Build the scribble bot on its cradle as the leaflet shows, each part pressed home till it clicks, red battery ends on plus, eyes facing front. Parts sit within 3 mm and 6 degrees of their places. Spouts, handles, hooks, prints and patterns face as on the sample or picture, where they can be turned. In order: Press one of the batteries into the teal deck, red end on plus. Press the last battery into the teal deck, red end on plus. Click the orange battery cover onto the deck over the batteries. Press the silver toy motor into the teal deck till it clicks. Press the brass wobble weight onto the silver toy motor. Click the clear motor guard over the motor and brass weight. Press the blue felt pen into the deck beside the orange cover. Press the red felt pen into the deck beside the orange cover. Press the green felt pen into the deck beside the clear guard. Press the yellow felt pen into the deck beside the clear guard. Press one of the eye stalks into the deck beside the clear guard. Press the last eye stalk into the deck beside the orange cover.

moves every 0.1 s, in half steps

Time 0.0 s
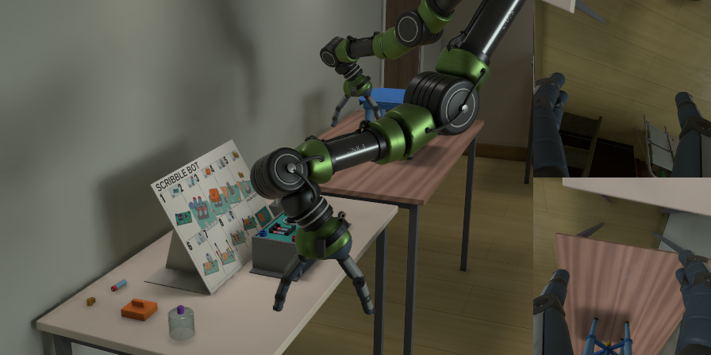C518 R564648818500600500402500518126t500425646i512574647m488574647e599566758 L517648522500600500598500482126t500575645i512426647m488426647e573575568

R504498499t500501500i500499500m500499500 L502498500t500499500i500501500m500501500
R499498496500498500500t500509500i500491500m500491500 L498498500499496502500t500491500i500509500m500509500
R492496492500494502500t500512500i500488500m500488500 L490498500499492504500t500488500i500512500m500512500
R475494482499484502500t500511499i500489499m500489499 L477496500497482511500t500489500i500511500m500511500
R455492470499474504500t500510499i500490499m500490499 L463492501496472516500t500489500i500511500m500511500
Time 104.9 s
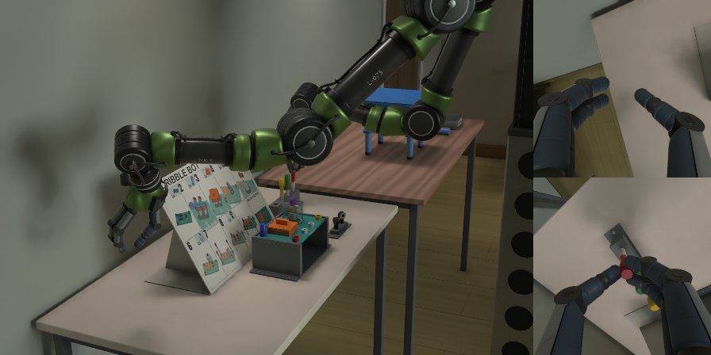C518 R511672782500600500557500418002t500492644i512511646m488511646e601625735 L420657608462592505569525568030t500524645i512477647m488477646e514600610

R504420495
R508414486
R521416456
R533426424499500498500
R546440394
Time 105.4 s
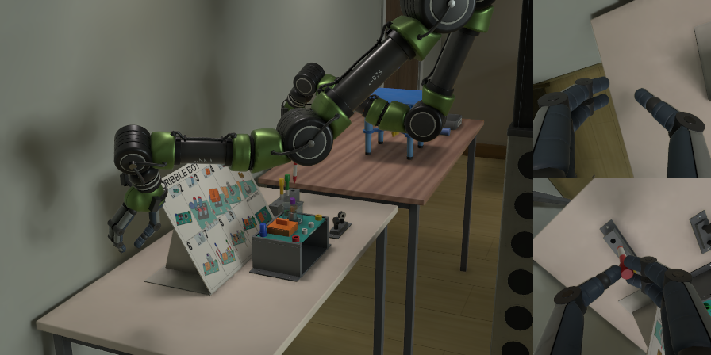C518 R514656775500600500557500418002t500492644i512511646m488511646e601626733 L420657608462592505569525568030t500524645i512477647m488477646e514600610

R551452378
R552460368496500497500
R550466364
R546472362
R543474359
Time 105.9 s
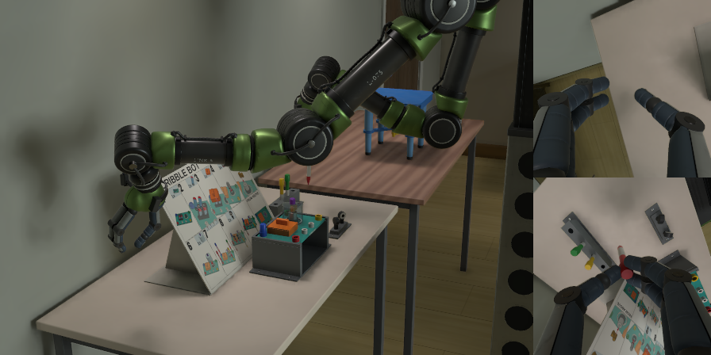C518 R523649749501600499557499418002t500492644i512511646m488511646e610628726 L420657608462592505569524568030t500524645i512477647m488477646e514600610

R537478358
R533478355
R526482355496500497500
R518482352
R507486354
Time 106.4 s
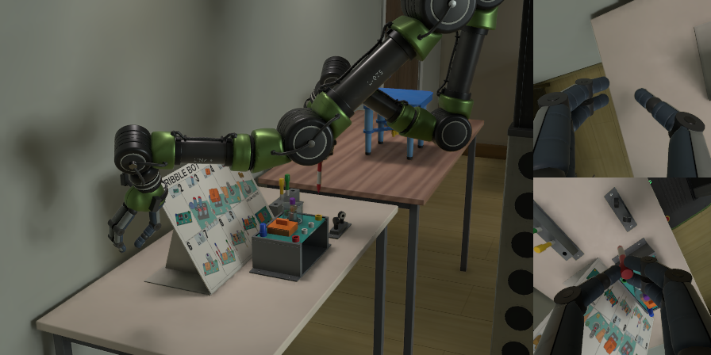C518 R528645721501600498557498418002t500492644i512511646m488511646e613629721 L420657608462592505569525568030t500524645i512477647m488477646e514600610

R497486352
R487488354497500499500
R478490354496500497500
R465492357
R456496360
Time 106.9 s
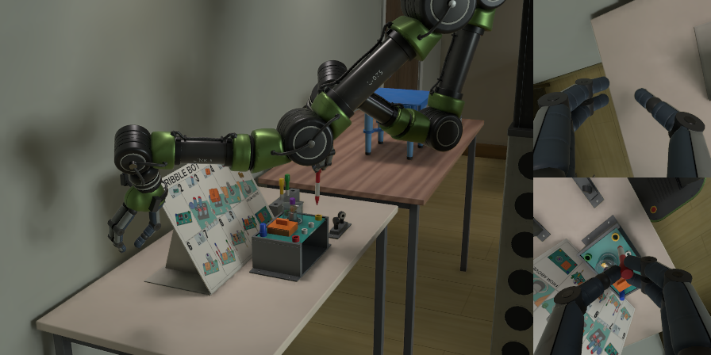C518 R524643692503600497557496418002t500492644i512511646m488511646e604626712 L420657608462592505569525568030t500524645i512477647m488477646e514600610

R444500364497500499500
R437504372496500500500
R437510388
R445514410496500500500
R459518436
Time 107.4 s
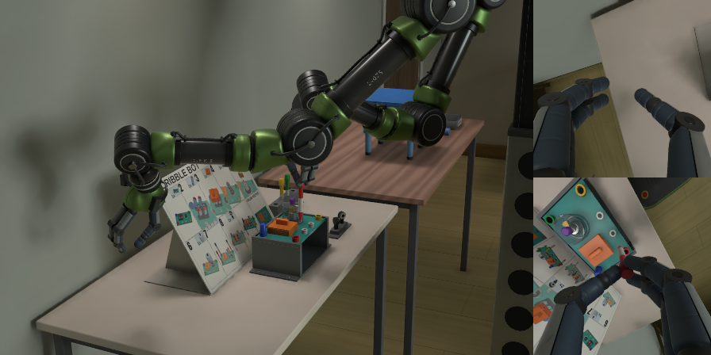C518 R512645669503600496557495418002t500492644i512511646m488511646e591619700 L420657608462592505569524568030t500524645i512477647m488477646e514601610

R476520461497500499500
R489516481
hold
hold
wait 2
R503506501496500497500
